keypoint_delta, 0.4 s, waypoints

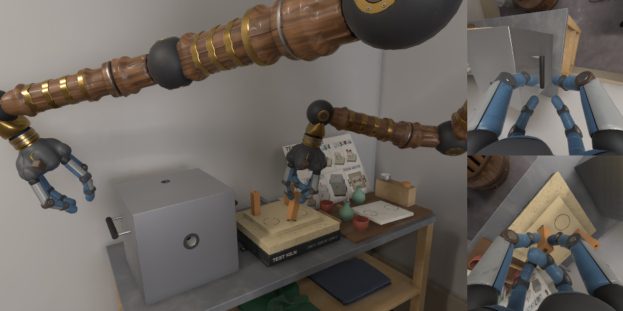R 189 412 998, -24 97 8, -44 -18 88, 0, tips 0 -27 179, 20 0 179, 0 -24 132, -20 0 179. L -425 302 780, 40 89 22, -20 32 -93, 47, tips 0 34 179, 34 0 178, 0 -34 178, -34 0 178. Base. Camera 600, -1 26 97, 100 5 0

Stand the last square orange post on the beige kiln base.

R501500501i491500496m500500501r509500496 L500500500500501496502498505i500500500m500500500r500500500 B500500500
